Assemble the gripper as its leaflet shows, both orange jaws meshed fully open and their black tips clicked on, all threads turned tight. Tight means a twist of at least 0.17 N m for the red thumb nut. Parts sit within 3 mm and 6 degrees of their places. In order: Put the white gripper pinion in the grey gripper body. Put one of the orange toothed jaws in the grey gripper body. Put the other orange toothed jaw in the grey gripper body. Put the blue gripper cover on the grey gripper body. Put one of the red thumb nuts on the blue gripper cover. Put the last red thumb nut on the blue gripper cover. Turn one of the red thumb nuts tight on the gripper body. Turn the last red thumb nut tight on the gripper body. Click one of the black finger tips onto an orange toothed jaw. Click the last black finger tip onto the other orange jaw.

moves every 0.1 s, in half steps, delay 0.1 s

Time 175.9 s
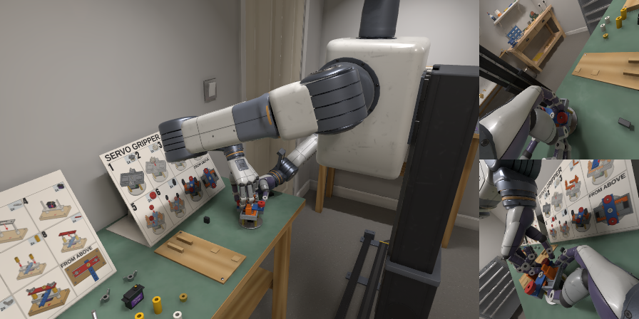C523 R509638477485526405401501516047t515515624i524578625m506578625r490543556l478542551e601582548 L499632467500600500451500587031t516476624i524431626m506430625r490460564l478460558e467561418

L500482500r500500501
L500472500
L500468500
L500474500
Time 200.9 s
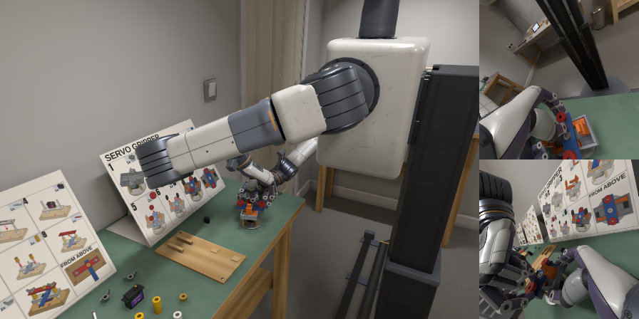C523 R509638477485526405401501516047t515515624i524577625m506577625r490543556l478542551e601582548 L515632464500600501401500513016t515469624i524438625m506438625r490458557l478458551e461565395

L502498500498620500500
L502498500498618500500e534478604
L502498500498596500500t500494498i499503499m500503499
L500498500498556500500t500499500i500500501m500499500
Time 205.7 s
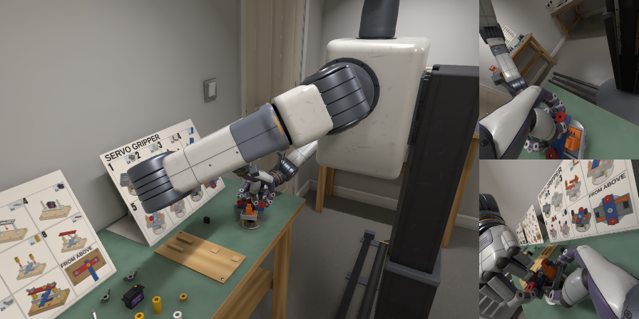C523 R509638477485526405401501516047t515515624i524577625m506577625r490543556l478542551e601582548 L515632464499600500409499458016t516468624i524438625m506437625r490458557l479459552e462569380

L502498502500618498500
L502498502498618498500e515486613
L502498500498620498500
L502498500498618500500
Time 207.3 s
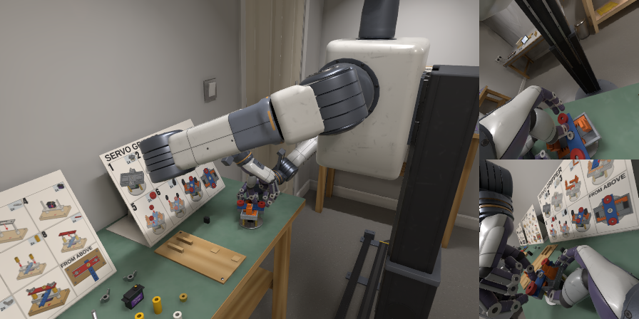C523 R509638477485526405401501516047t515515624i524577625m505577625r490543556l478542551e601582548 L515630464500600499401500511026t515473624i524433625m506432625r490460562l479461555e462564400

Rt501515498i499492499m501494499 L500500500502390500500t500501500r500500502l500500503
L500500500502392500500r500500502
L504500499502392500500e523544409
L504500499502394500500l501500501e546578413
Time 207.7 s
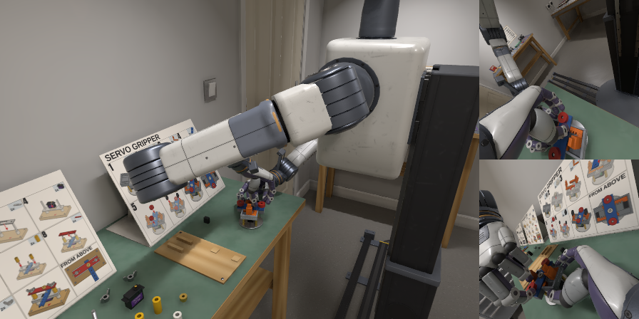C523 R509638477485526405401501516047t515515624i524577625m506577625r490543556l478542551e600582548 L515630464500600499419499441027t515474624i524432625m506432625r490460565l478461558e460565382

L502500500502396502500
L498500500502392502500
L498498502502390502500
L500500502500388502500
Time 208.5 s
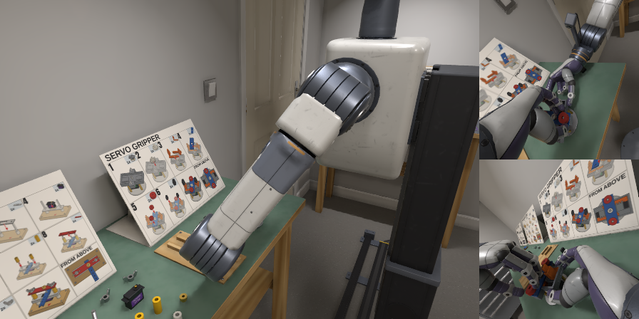C523 R509638477485526405401501516047t515515624i524577625m506577625r490543556l478542551e601582548 L515630464501600500549499413027t515474624i524432625m506432625r490459566l479461559e486598369

L502500500500446502500
L500500500498480502500
hold
Rt501514498i500493499
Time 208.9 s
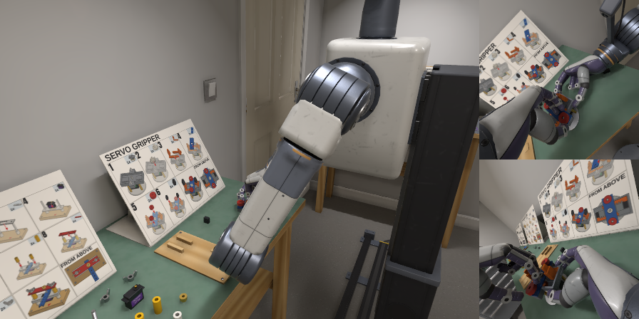C523 R509638477485526405401501516047t515515624i524577625m506577625r490543556l478542551e601582548 L516630464500600500575500434027t515474624i524432625m506432625r490459566l479461559e498607376

L500502500500498500500
L500508502500486500500e508506509
L500516502500472500500t500496500i500505500m500505500
L500514502
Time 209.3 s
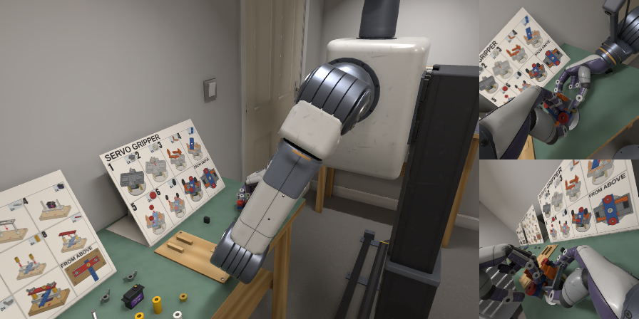C523 R509638477485526405401501516047t515515624i524577625m506577625r490543556l478542551e601582548 L515630464500600500579500438027t515474624i524432625m506432625r490459566l479461559e499607377

Li500505500m500505500
L498500498500504502500t500497500m500503500
L500500498500512500500t500497499i499502499m500501499
L500500500500546500500t501492498i499504498m500503498r500500498l500500498
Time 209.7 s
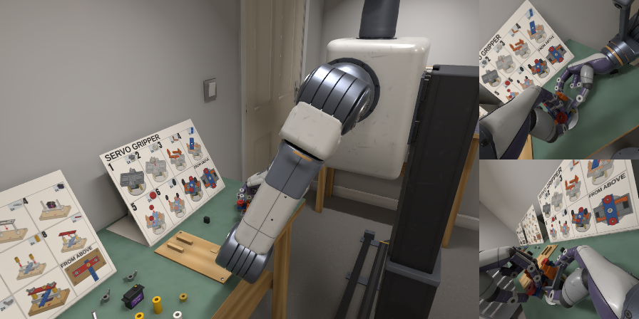C523 R509638477485526405401501516047t515515624i524577625m506577625r490543556l478542551e601582548 L515632464500600500582500442019t515471624i524437626m506438625r490459566l479461559e501608378

L500502500500584500500t501487496i499507497m500505497r500500497e418446449
L498500500500610500500i499507498l501500497
L498500498500618498500r500500497
L500500498500618498500r500500497l501499498
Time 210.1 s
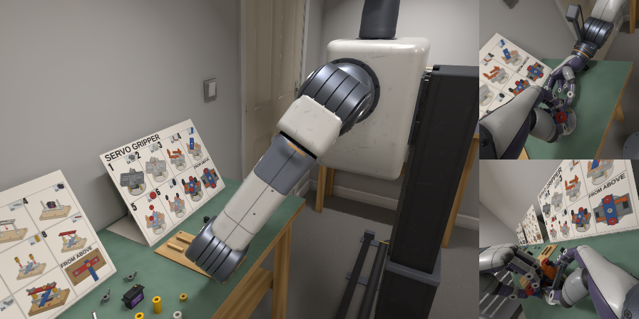C523 R509638477485526405401501516047t515515624i524577625m506577625r490543556l478542551e601582548 L515632464499600499538499408016t516469624i524438625m506439624r490460563l479461557e488600370

L500498500502618498500t499489497l500500498e405392491
L500498500502614498500r500500497l500500498
Rt502513498 L498498500502610498500
L498500500500606498500m500505499r500499497l500499498
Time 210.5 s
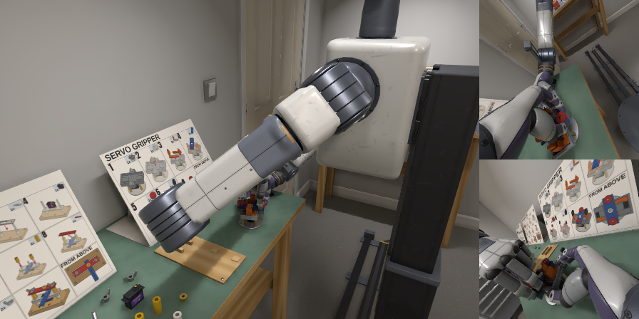C523 R509638477485526405401501516047t515515624i524577625m506577625r490543556l478542551e601582548 L516632464499600500462499407016t516469624i524438625m506439624r490460560l479461554e470580368

L498500500500604498500
L500498502500606498500
L500500502500610498500r500499498l500499499
L500500502498616498500
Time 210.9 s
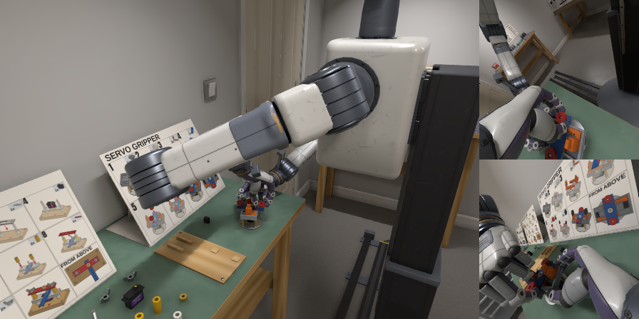C523 R509638477485526405401501516047t516515624i524577625m506577625r490543556l478542551e601582548 L515632464499600500411499454016t516469624i524438625m507439625r490459558l479460552e461567381

L500498500498618498500
L502498500498618498500t499489497r499499499l500499499e515488613
L502500502500620498500
L502500502498618500500
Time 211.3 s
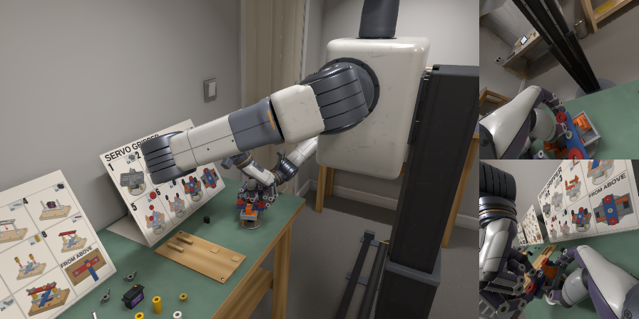C523 R509638477485526405401501516047t516515624i524577625m506577625r490543556l478542551e601582548 L515632464500600500405500531016t516469624i524438625m507439625r490458556l478458551e462565400

L502498500498620500500e534478606
L500498500498600500500t499494498i500504499m500503499
L500498500498560500500t500499500i500501500m500501500
Rt500514498 L500496500498518500500t500502500i500498500m500498500
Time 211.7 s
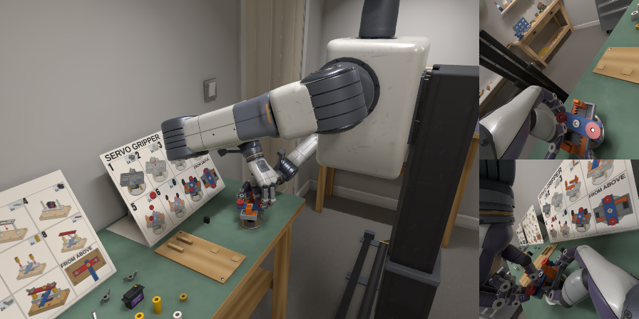C523 R509638477485526405401501516047t516515624i524577625m506577625r490543556l478542551e601582548 L515632464500600500449500586017t516469624i524438625m507438625r490457556l478458551e468561419

L500490500500486500500t500503500i499496500m500496500
L500486500500456500500
L500490500500424500500i500498500e474506441
L500498498500400500500i500499500m500498500r500501502l501501502e470512418
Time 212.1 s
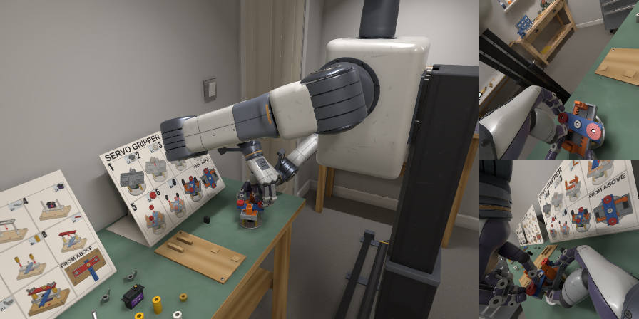C523 R509638477485526405401501516047t515515624i524577625m506577625r490543556l478542551e601582548 L515630464500600500436500577023t516472624i523434625m507435625r490457556l478458551e467561418

L500500498500392500500t499501500i500499500m500498500r500501504l500501503
L500500498500390500500i500499500r501503505l501502506
L500500500502390500500r500501506l500501504e481508396
L500500500502388500500t500501500r500500504l500500503
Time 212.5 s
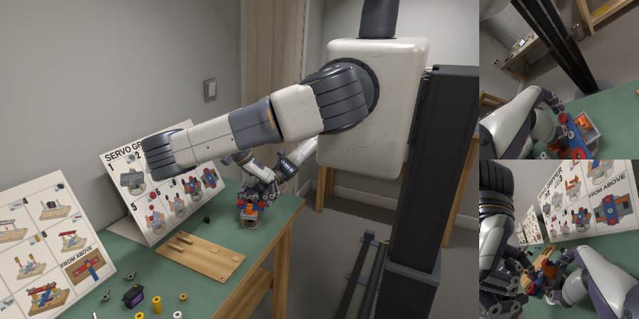C523 R509638477485526405401501516047t515515624i524577625m506577625r490543556l478542551e601582548 L515630464499600499401500515026t515473624i523433625m507433625r490460560l478460555e462564402

L502500498502390500500r500499503l500500502
L502500498502390500500r500500502
L502498500502392500500t500501501r500500502e517536410
L502498500502394500500l500500501e542574412
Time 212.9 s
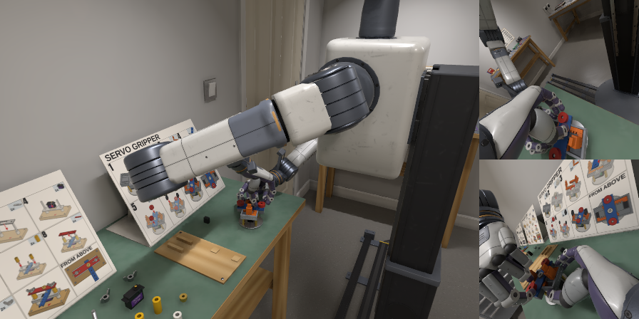C523 R509638477485526405401501516047t515515624i524577625m506577625r490543556l478542551e601582548 L515630464499600499417499444026t515474624i523433625m507433625r490459564l478460558e460565383

L502500500502396500500r500500501
L500500500502394502500
L500500502502392502500l501501501
L500500502500390502500
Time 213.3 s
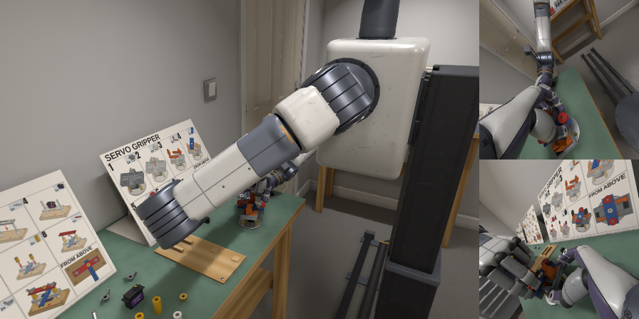C523 R509638477485526405401501516047t515515624i524577625m506577625r490543556l478542551e601582548 L515630464500600499474499404027t515475625i523433625m507433625r490459566l478460559e469579368

L500500502500390502500
L500498502501388504500
L500498502501386504500
L502498500500400502500
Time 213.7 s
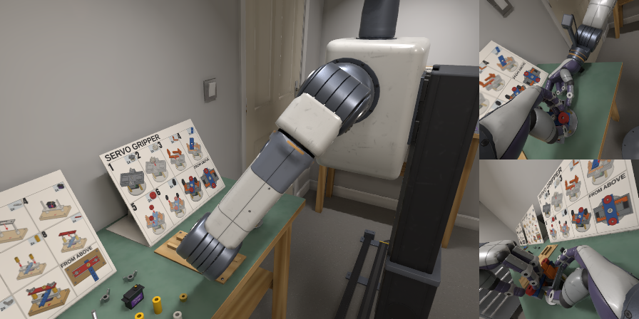C523 R509638477485526405401501516047t515515624i524577625m506577625r490543556l478542551e601582548 L515630464501600500546499411027t515475625i523433625m507433625r490460566l479461560e485597369

L502498500500438502500
hold
hold
hold
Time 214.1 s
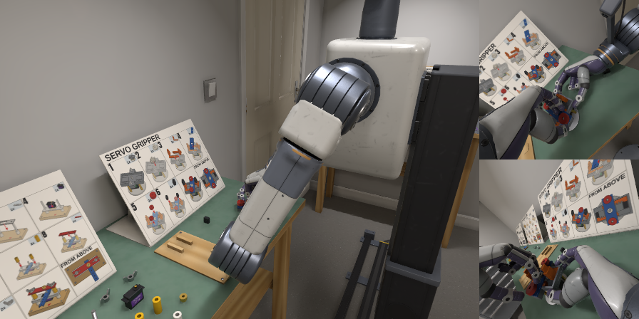C523 R509638477485526405401501516047t515515624i524577625m506577625r490543556l478542551e601582548 L515630464500600500575500434027t515475625i523433625m507433625r490460566l479461560e498607376

L502510500500484500500
L502516500500470500500t500494500i500504500m500505500e525514516
L504514499
L502504500498494502500t500494500i500504500m500505500
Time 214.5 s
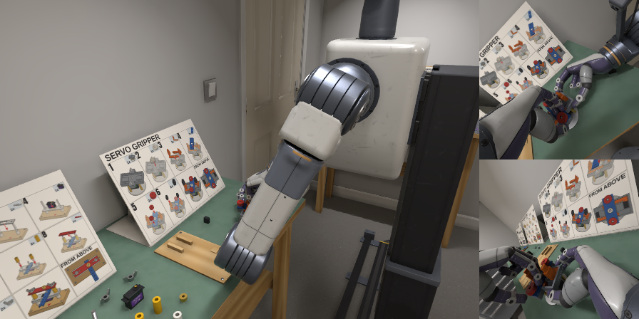C523 R509638477485526405401501516047t515515624i524577625m506577625r490543556l478542551e601582548 L516632464500600500582500443022t515472625i524435625m507435625r490460566l479461560e501608377

L500502498498506500500t500497499i500500499m500500499
L498502500500514500500t501492497i500502499m500502498r500500498l500500498
L498502500500550500500t501488496i499504499m499505498r500500497
L500500500500588500500t501487496i499505499l501500497
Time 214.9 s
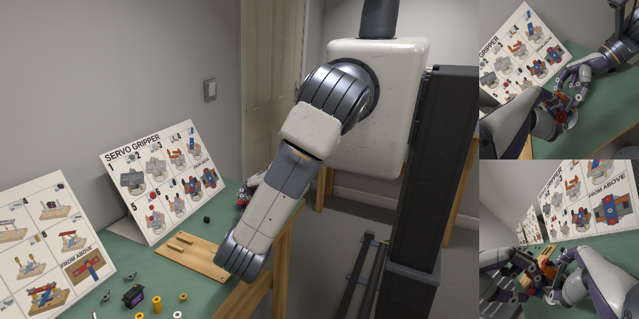C523 R509638477485526405401501516047t515515624i524577625m506577625r490543556l478542551e601582548 L516632464500600500579500438018t516469624i524436625m507436624r490460565l479461558e500608377

L500500498500612500500i499505499m500505499r500500497e394418439
L498500498500618498500t500487496m500505498r500500497l501499498
L500500500500618498500i500506498l500500498
L500500500499618496500t499488496r500500497l500500498
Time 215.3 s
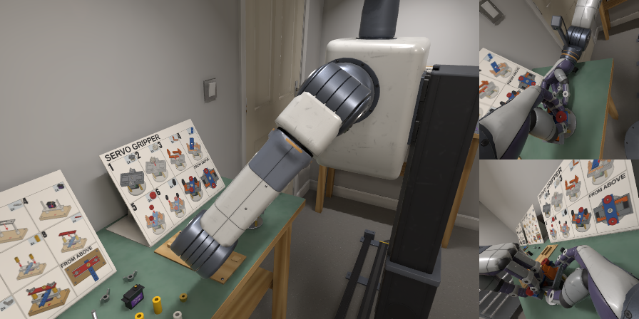C523 R509638477485526405401501516047t515515624i524577625m506577625r490543556l478542551e601582548 L516632464499600499517499401017t516468624i523437625m506438624r490460561l479460556e483595368

L500500500501614496500
Rt502513499i498493499 L498500500501610496500i499505499r500499497l500499498
L500498500502606498500e438408563
L500498502500604498500
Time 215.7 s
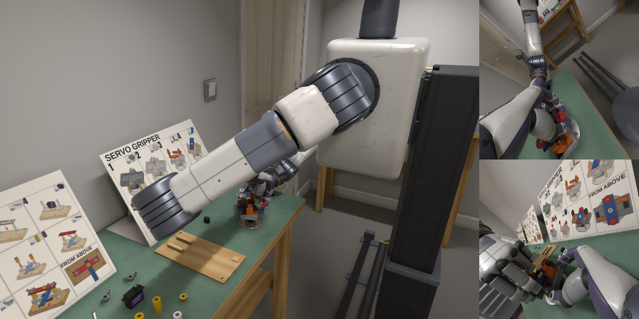C523 R509638477485526405401501516047t515515624i524577625m506577625r490543556l478542551e601582548 L516632464499600500444499417016t516469624i524437625m506438624r490459558l479460553e467576370

L500500502500606498500t499488497r500499498l500499498
L500500502500610498500
L502500502500616498500
L502500502500618498500t498488496r499498499
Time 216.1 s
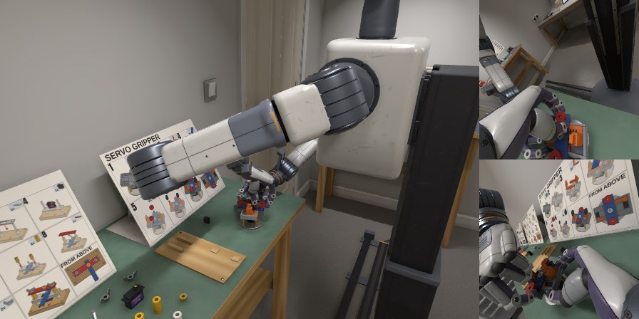C523 R509638477485526405401501516047t515514625i523577625m506576625r490543556l478542551e601582548 L515632464499600500403499474016t516468624i523437625m506438624r490458556l478459551e460565386

L502500502498620498500
L502500502498618498500e523484614
L504500499498618500500
L504500499498620500500
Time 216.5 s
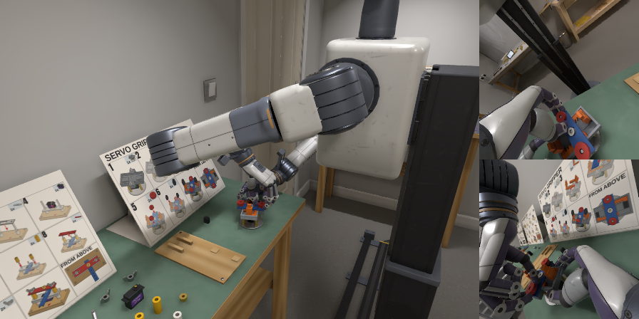C523 R509638477485526405401501516047t515514625i523577625m506576625r490543556l478542551e601582548 L515632464500600500414500551016t516468624i523437625m506438624r490457556l478459551e463564406

Rt500514498i500494499m500495498 L502500500498596500500t498494498i500503499m500502499
L502500500498558500500t500499500i500501500m500499500
Ri500495500m500496499 L500496498500514500500t500502500i500499499m500497500
L500488498500482500500t500503500i500497500m500496500e492494489
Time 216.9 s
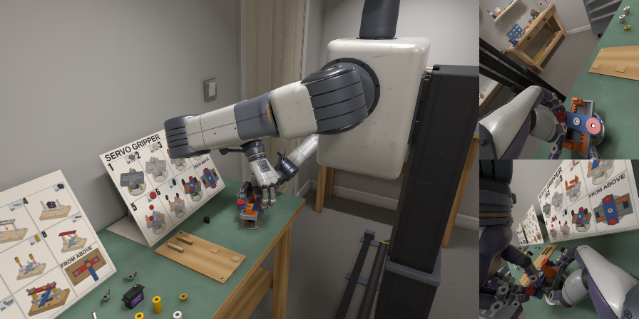C523 R509638477485526405401501516047t515514625i524577625m506576625r490543556l478542551e601582548 L516632464500600500453500588018t516469624i524436625m506437624r490457556l478459551e469561421

L500486498500448500500e482500464
L500492500500414500500i500499500e473508434
L500498500500388500500e468516406
L500500498500380500500
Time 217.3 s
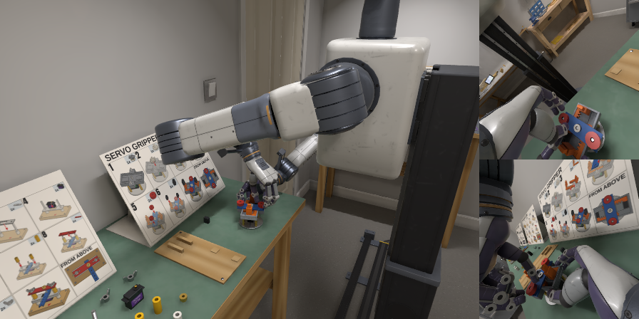C523 R509638477485526405401501516047t515515624i524578626m506577625r490543556l478542551e601582548 L516630464499600500421500562024t516472624i524433625m506434624r490457556l478459551e466562415

Rt500512499i499493499 L500500498500378500500t500501500r500501502l500501502
L500500498502376500500t499502501i500499501m500499501r500502506l501502505e481508384
L500500500502378500500
L500500500502382500500i500499500l500500503
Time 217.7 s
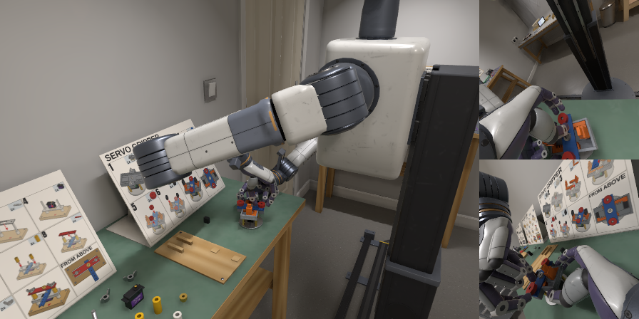C523 R509638477485526405401501516047t515515625i524577625m506577625r490543556l478542551e601582548 L515630464499600499401499484026t516473624i524433626m506433625r490458560l478460554e461564394

L502498500504402497500r500500503l500500503e512528413
Ri500494499 L502496502504442497500l500500503
Lr500500502
Lm501499500r500500502
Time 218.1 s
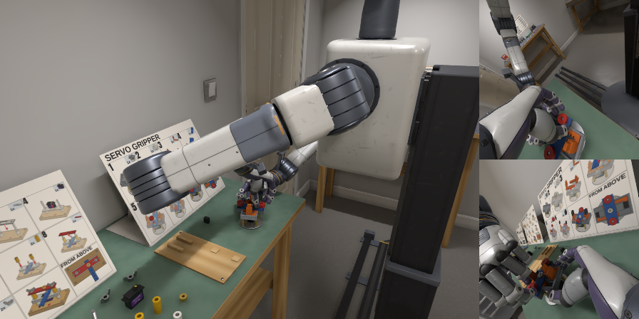C523 R509638477485526405401501516047t515515625i524577625m506577625r490543556l478542551e601582548 L516630464501600500424500435027t515474625i524432625m506433625r490459563l478461558e461568378

L500502500l501500501
hold
L500508498500488502500r500501501
L500516498500472502500t500495500i500503500m500504500r500501501
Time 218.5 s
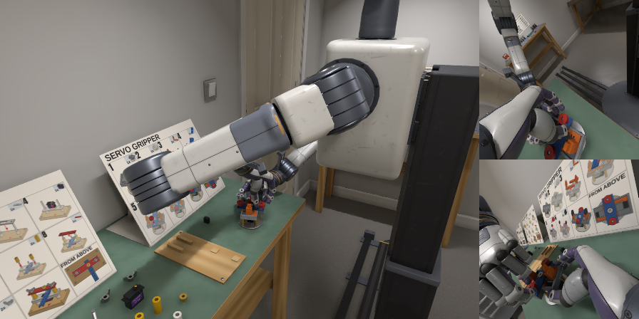C523 R509638477485526405401501516047t515515625i524577625m506577625r490543556l478542551e601582548 L516630464500600500424500435027t515474625i524432625m507432625r490459565l479461559e461568377

L500514498500472500500t500494500i500510500m500505500
L500506500t500494500i500504500m500505500
Lt500499500i500505500m500501500
Lt500492497i499503499m499504498
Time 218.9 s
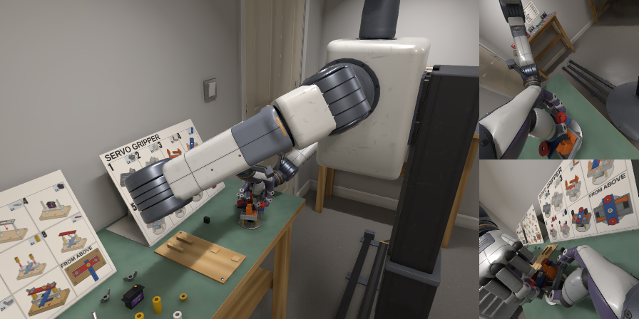C523 R509638477485526405401501516047t515515625i524577625m506577625r490543556l478542551e601582548 L516632464500600500434500424019t515470625i524438626m507435626r490460566l479461559e463570374

Lt501482494i499508497m499508496r500500497l500500498
L500502500500504500500t502476491i498510496m499511495
L500502500500532500500t502476491i498511496r500500497l501500497
L500502500500568500500t502475491i498511496m500510496r500500497
L498502502500596500500t502476491l501499498
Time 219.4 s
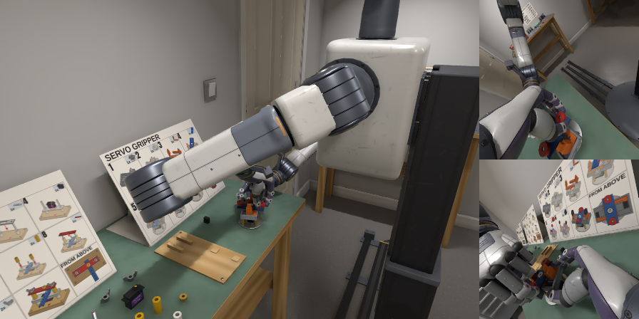C523 R509638477485526405401501516047t515515625i524577625m506577625r490543556l478542551e601582548 L516632463500600500430500429015t516468624i524439625m506437624r490460563l479461557e462569376

L498502502500608500500i498512496m500511496r500500497l500500498
L500502502500612498500t500477491l500500498e503486601
L502502502500612498500r500499497l500500498
L502502500498612498500
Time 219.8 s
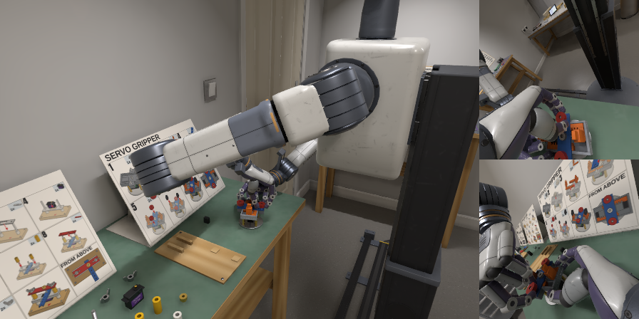C523 R509638477485526405401501516047t515515625i524577625m506577625r490543556l478542551e601582548 L515632464499600500401499489014t518467624i524439625m506438625r490460560l479460554e461565392

L502502500498614500500t498477491r500499498l500499498
L502502500498614500500e530484605
L502502500500614500500
Rt502512498 L502502500498588498500r500499499l500499499
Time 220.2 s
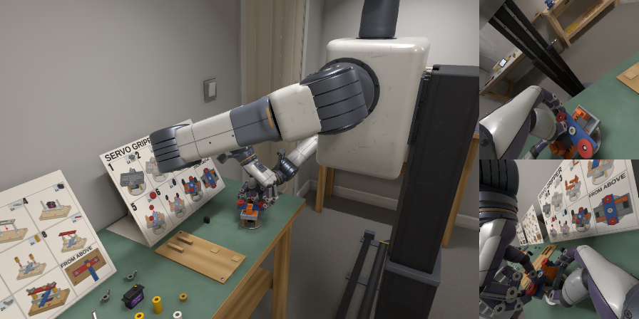C523 R509638477485526405401501516047t515515625i524577625m506577625r490543556l478542551e601582548 L515632464499600500420499560014t517467624i523439625m506438625r490459557l478459552e465563412

L502502500498552498500
L502502500498520500500
Rt501514498 Lt497477491r499499499
Rt501515498i499494499m500495498 L502500498500502500500
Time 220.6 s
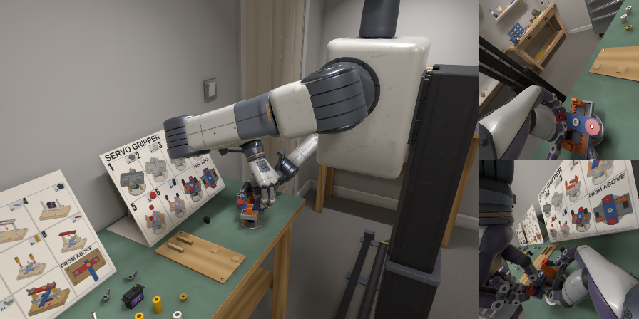C523 R509638477485526405401501516047t515514624i524577625m506576625r490543556l478542551e601582548 L515632464500600500451500587014t517467624i523439625m506438625r490458557l478459551e469561421

Ri499493499
hold
Rt501516498m501495499 Lt498484494i499508497m500507497
Rt501517498m501494499 L502500500500498498500t499495499i500502499m500502499
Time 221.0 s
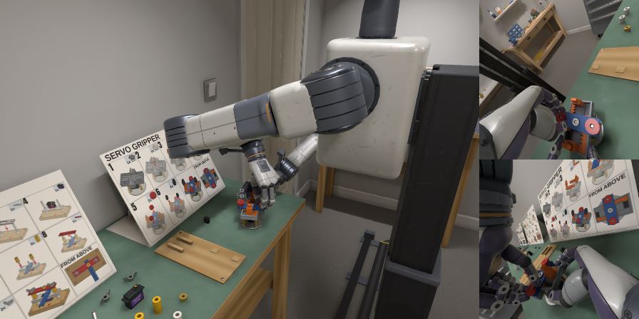C523 R509638477485526405401501516047t515514624i524577625m506576624r490543556l478542551e601582548 L515632464499600500451500587014t517467624i523439625m506438625r489457556l478458551e469561421

L502500500500494500500t500501500i500499500m500499500
L502500500500492500500t500503500i500497500m500497500
L502498500500490500500t500504500i500495500m500495500
Rt501515498m500494498 L502492500500478498500m500496500
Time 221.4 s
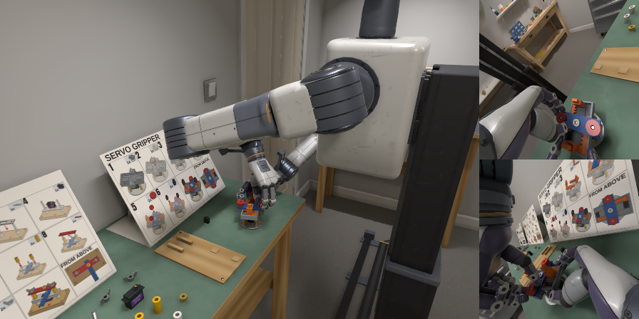C523 R509638477485526405401501516047t515515624i524577625m506577625r490543556l478542551e600582548 L516632464500600500448500585020t517471624i524437625m506435625r489457556l478458551e469561420

L500488500500464500500m500498500e486496474
Rt501513499i499494500m500495499 L500490498500448500500e479496461
L500496500500440500500t500501500r500500501
L500500500500434500500t499501500r501502503l500500503
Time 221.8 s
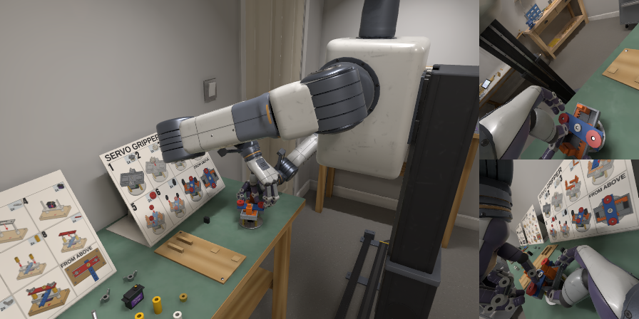C523 R509638477485526405401501516047t515515625i524577625m506577625r490543556l478542551e600582548 L516630464500600500427500568025t517473624i524433625m506432625r489457556l478458551e466561416

L500500500500440500500r500502506l500501504
Rt500511498 L498500498500460500500t499501500i500499500l500501503
Rm500495499 Lr500500504l501502503
Rt500510499i499494499 L500500500t499501500r500500504l501502503
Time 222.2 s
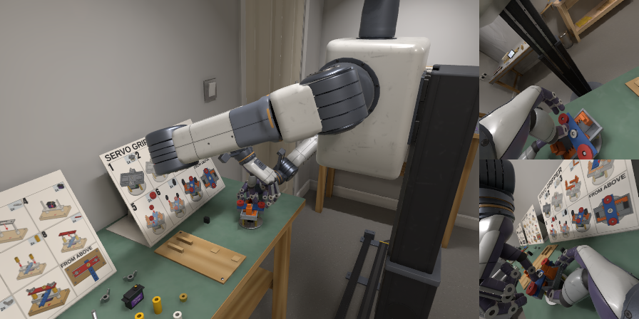C523 R509638477485526405401501516047t515515625i524577626m506577625r490543556l478542551e601582548 L516630464500600499408500540027t516474624i524433625m506432625r490459562l478459555e463563406

Lt499500500r500500502
Rt501512499 Lr500500502l500500502
Rt501513498i500494499 L500504500500490500500r500500502l500500502
L500510502500474500500t500499500m500501500
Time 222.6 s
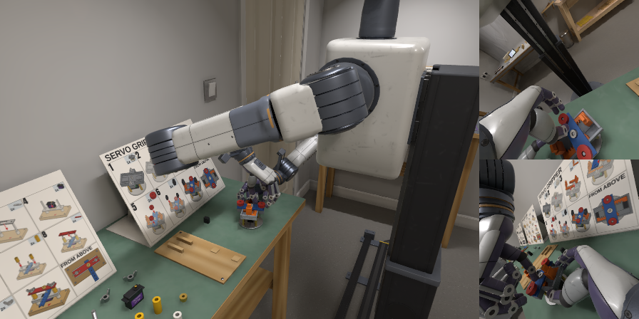C523 R509638477485526405401501516047t515515625i523577625m506577625r490543556l478542551e601582548 L516630464500600500408500540027t515474624i524432625m506432625r490460565l478461558e463563406

L500512502500472500500t500495500i500510500m500505500
L500506502502484500500
Lt500498500i500505500m500505500
L500500500t500501500m500505500
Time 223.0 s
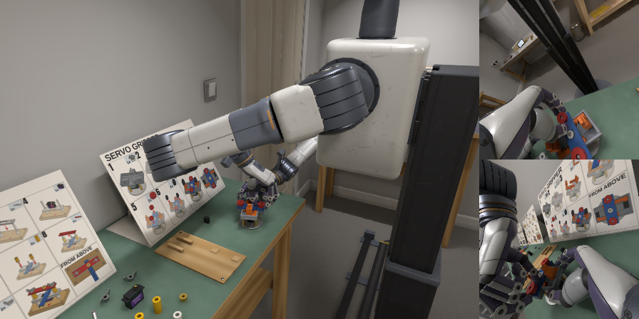C523 R509638477485526405401501516047t515515624i524577625m506577625r490543556l478542551e601582548 L516632464500600500403500526019t515472625i524439626m506437625r490460566l478461559e463565402

Lt500498499i499502499m499500500
Lt501487497i498508498m500504498r500500498l501499499
Lt502478493i498511496m500507496r500500497l501499497
hold
L500500500500522500500i498512496m499508497r500500497l501500497
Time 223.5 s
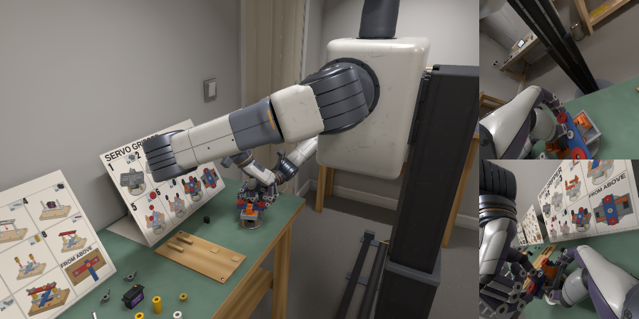C523 R509638477485526405401501516047t515515624i524578625m506577625r490543556l478542551e601582548 L516632464500600500403500526016t515470624i524439626m506439625r490459565l479460558e463565402

L502500500500558500500t501481494r500500497e512488557
L502500502500586500500l500500498
L500500502498598500500t501479493r500500497l500500498
L500500502498578500500t501477492i498514495m500509496l500500498
